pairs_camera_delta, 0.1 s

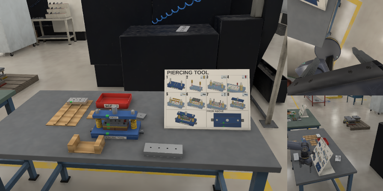R 616 32 839, 4 90 43, 86 -25 44, 110. Base. Camera 650, -4 -90 -43

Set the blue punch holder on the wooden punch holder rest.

position x=-1 y=+0 z=+0 rotation rx=+0.0 ry=+0.0 rz=-0.1 | base forward=+19 left=+41 turn_left=-1.8
